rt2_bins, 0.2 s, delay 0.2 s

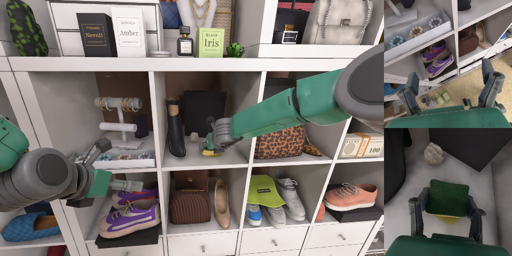R 768 -55 262, 77 15 -61, 19 -98 0, 71. L 486 216 290, 75 -13 -65, -17 -98 0, 116. Base. Head 2 20. Camera 138 4 580, 94 3 -35, 3 -100 0

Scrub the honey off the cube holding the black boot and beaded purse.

0 128 128 128 128 128 128 101 128 128 128 128 128 128 0 128 128 128 128 128
